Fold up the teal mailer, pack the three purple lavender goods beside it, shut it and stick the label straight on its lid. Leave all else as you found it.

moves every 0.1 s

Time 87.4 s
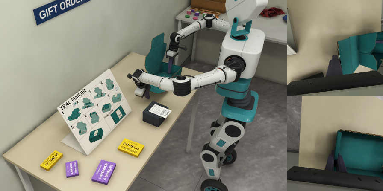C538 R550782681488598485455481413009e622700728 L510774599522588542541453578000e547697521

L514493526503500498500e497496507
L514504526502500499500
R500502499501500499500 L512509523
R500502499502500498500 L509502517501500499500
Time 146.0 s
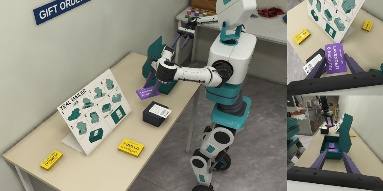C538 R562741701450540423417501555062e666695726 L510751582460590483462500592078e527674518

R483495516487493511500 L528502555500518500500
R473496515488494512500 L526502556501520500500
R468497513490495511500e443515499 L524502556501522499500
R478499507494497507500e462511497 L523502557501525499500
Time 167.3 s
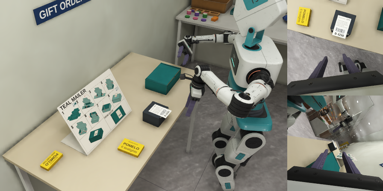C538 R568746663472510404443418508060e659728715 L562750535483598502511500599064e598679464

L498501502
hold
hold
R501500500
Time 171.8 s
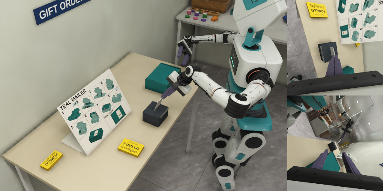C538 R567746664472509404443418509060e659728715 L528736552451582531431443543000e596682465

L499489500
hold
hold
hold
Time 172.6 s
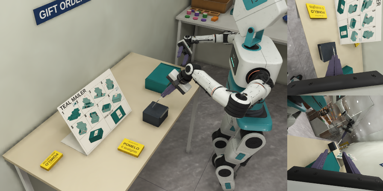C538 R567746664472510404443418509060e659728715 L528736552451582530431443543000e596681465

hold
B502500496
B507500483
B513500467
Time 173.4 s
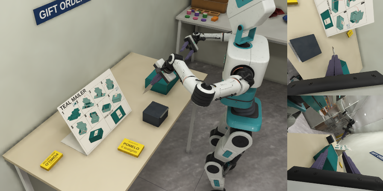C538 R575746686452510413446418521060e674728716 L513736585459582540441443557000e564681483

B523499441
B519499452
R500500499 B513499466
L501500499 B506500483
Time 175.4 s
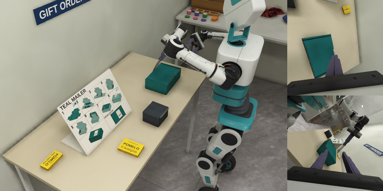C538 R582746698441510420449418527060e686728714 L531737654459588524425453545000e539669563

L514500528500494499500
hold
hold
L499500499
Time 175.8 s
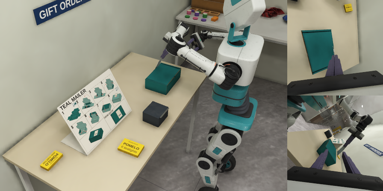C538 R582746698441510420449418527060e686728714 L534737659459588523423453543000e543669571

L501501501
L501508501
L501515500
L501515499
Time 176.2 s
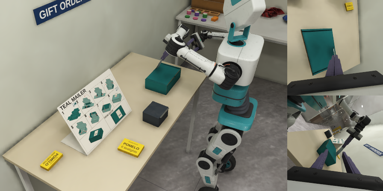C538 R582746698441510420449418528060e686728714 L534741659459588523423453543000e542670572

L502511498
L507509496499500499500
L512510493498500497500
L514511493497500495500
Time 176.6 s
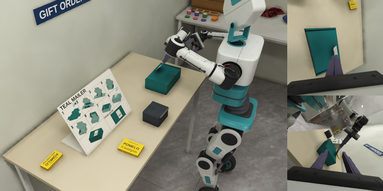C538 R582746698441510420449418528060e686728714 L538745657461590521422456544000e542672572

L513513493496500492500
L512516494495500490500
L510517495494500489500
L508517496494500489500
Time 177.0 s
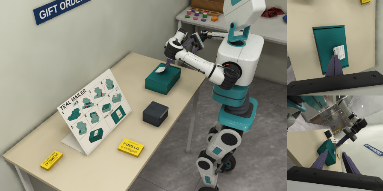C538 R582746698441510420449418528060e686728714 L543752655475596514416472547000e541677573

L505517497494500489500
L503516498494500489500
L502514499494500489500
L501508500
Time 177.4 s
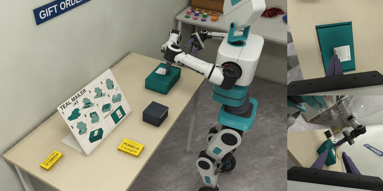C538 R582746698441510420449418528060e686728714 L544758654490599506413488548000e540683576

L500502500499500498500
hold
L500500500
L500501500500500500528
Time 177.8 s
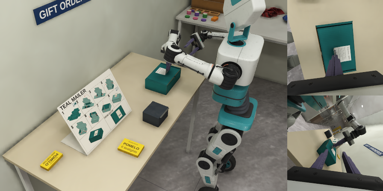C538 R582746698441510420449418528060e686728714 L544759654492600505413491548000e541684576

L499502500498500496500
L498504501495500491530
L498505501495500492500
L497506501497500495500
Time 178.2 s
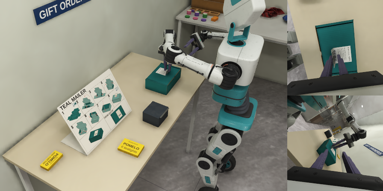C538 R582746698441510420449418528060e686728714 L543760654502600499413503548029e542687580

L499507501498500496500
L500510500499500497500
L500514500
L498516501500500500537
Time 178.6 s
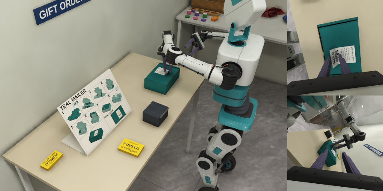C538 R583746698441510420449418527060e686728714 L544764654506600497413507548040e543690581

L502511499
L507502495500500500514
L508498494
L507495495
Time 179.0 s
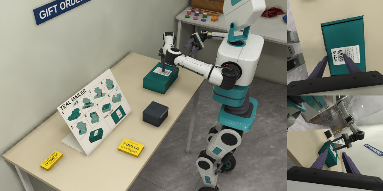C538 R582746698441509420449418528060e686728714 L546764652506600497413507548066e542690580

L504491498501500501500
L500489500502500503505
L499493501
hold
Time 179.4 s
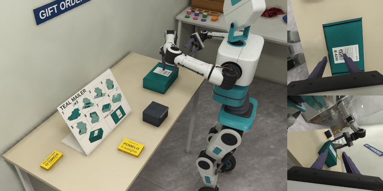C538 R582746698441509420449418528060e686728714 L546760652503600499413504548070e541688578

hold
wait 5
L500499499
hold
hold
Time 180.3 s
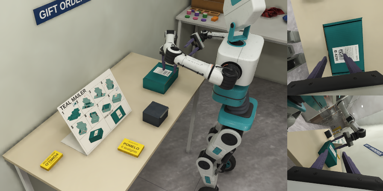C538 R582746698441510420449418528060e686728714 L546760652503600499413504548070e541687578

hold
L480499510501500502494
L463500519501500504500
L472506514
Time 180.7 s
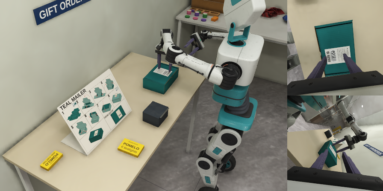C538 R582746698441510420449418528060e686728714 L537760657501600499412501548066e543688582

L489512506501500501500
L497515501
L499514500
L500509500
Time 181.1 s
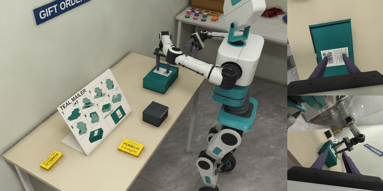C538 R583746697441510420449418527060e686728714 L536764658500600501412499548064e544691583

hold
hold
hold
L501492500
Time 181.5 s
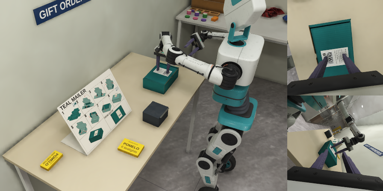C538 R583746698441510420449418527060e686728714 L536764658499600501412499548064e543691583

L500477499499500499513
L498461496
L496457489
L490467476500500499500
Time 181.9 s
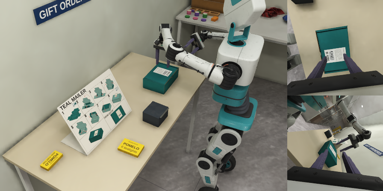C538 R582746698441509420449418528060e686728714 L534749654499600500412499548077e543684581

L485480464
L482490457e483488459
L481495456e485492458
L481496456
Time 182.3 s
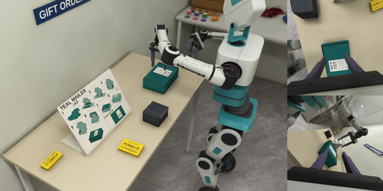C538 R582746698441509420449418528060e686728714 L527745638500600501412499548077e536679563

L481497455
L481497455
L481497455
L480497455
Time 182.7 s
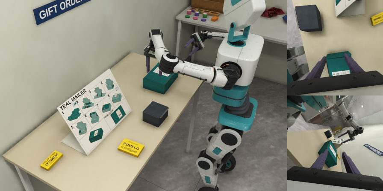C538 R582746698441509420449418528060e686728714 L518743616500600501412500548077e532679544

L482497458
L489498474
hold
hold
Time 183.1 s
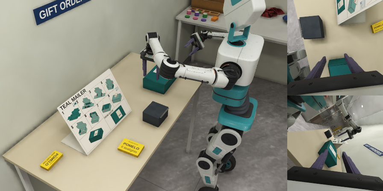C538 R582746698441509420449418528060e686728714 L514742607500600501412500548077e532680534

L500500501
hold
hold
hold
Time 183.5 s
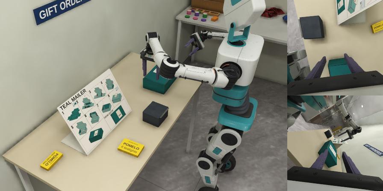C538 R582746698441510420449418528060e686728714 L514742607500600500412500548077e532680534

hold
hold
hold
hold
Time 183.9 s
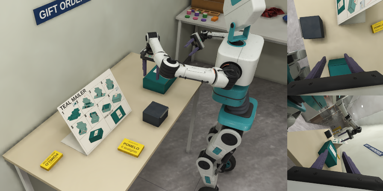C538 R582746698441510420449418528060e686728714 L514742607500600500412500548077e532680534

hold
hold
hold
hold
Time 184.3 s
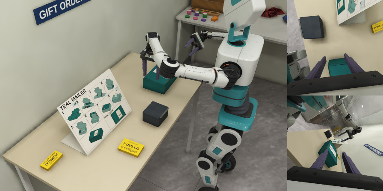C538 R582746698441510420449418528060e686728714 L514742607500600500412500548077e532680534

done
